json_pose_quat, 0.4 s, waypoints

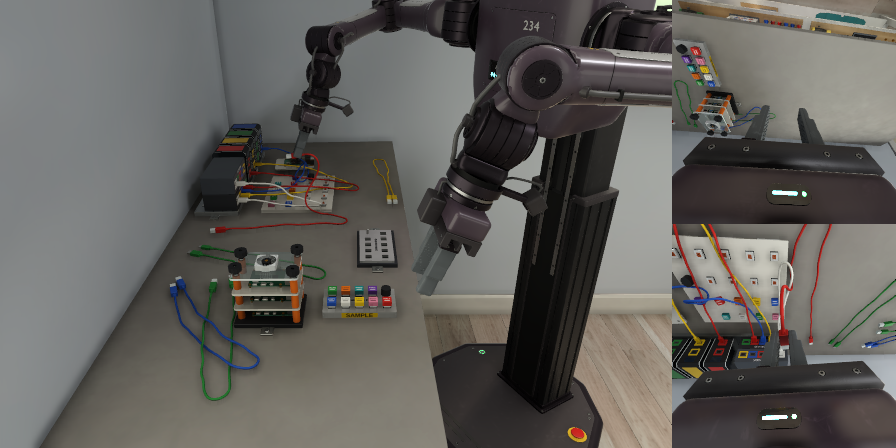R 421 -427 173, 33 -14 -93, 39 92 0, 13. L 555 293 249, 34 -17 -93, 47 88 1, 40. Base. Camera 922 760 640, -40 -79 -47, -88 47 -3
{"right": {"position": [0.421, -0.427, 0.173], "rotation": [0.177, 0.196, 0.964, -0.035], "gripper": 0.013}, "left": {"position": [0.555, 0.293, 0.249], "rotation": [0.187, 0.239, 0.952, -0.044], "gripper": 0.040}, "base": [0.000, 0.000, 0.000]}

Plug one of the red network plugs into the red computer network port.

{"right": {"position": [0.340, -0.526, 0.162], "rotation": [0.184, 0.211, 0.959, -0.043], "gripper": 0.000}}
